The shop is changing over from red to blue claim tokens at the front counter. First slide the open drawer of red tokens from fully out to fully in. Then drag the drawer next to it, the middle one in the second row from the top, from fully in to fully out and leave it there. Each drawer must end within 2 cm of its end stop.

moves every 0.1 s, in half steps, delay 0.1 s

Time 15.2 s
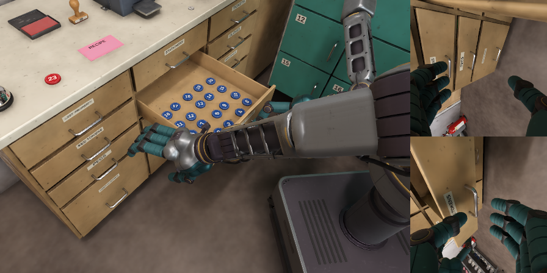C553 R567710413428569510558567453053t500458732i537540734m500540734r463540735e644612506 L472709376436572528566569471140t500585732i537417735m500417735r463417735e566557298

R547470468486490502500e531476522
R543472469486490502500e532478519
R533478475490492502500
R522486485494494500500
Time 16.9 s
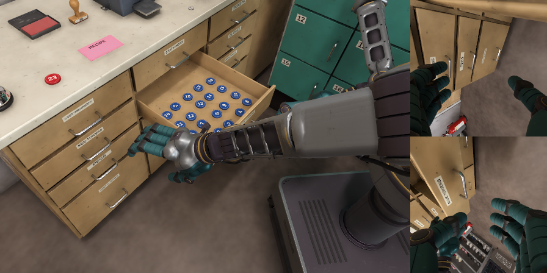C553 R579703404427568494562561451054t500458732i537541735m500540734r463540735e652605512 L472709376436572528566569471140t500585732i537417735m500417735r463417735e566557298

done
